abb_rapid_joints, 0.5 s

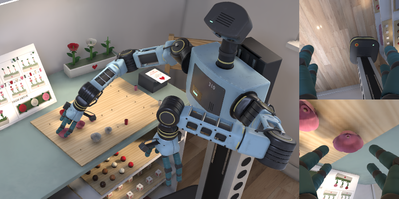R joints 48 49 -54 95 -143 82 158, 584 -322 872, 43 -25 -87, 50 87 0, 65, tips 18 -41 131, 19 41 131, -19 41 131, -19 -41 131. L joints 125 54 -106 103 -67 98 -42, 447 234 1110, 0 0 -100, 0 -100 0, 112, tips 19 66 131, 19 -66 131, -19 -66 131, -19 66 131. Torso joints 690. Base. Camera 960 917 2012, -43 -67 -61, -87 49 8
T_ROB_R: MoveAbsJ [48.0,49.3,-54.4,95.2,-143.3,81.6,158.0], vmax, fine, tool0;
T_ROB_R: g_MoveTo 65.2;
T_ROB_R: Set_thumb [18.2,-40.9,131.3];
T_ROB_R: Set_index [18.6,40.5,130.9];
T_ROB_R: Set_middle [-18.6,40.7,130.9];
T_ROB_R: Set_ring [-18.6,-40.7,131.3];
T_ROB_L: MoveAbsJ [125.2,53.5,-105.8,103.1,-67.2,98.0,-41.7], vmax, fine, tool0;
T_ROB_L: g_MoveTo 111.7;
T_ROB_L: Set_thumb [18.6,66.1,131.0];
T_ROB_L: Set_index [18.6,-66.1,131.0];
T_ROB_L: Set_middle [-18.6,-66.1,131.0];
T_ROB_L: Set_ring [-18.6,66.1,131.0];
Set_torso [689.7];
Set_base [0.0,0.0,0.0];

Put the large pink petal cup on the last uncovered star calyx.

T_ROB_R: MoveAbsJ [47.9,49.1,-54.4,94.2,-143.4,80.8,157.5], vmax, fine, tool0;
T_ROB_R: g_MoveTo 65.7;
T_ROB_R: Set_thumb [18.2,-41.1,131.3];
T_ROB_R: Set_index [18.6,40.8,130.9];
T_ROB_R: Set_middle [-18.6,41.5,130.9];
T_ROB_R: Set_ring [-18.6,-40.7,131.2];
Set_base [-0.1,-0.1,0.0];
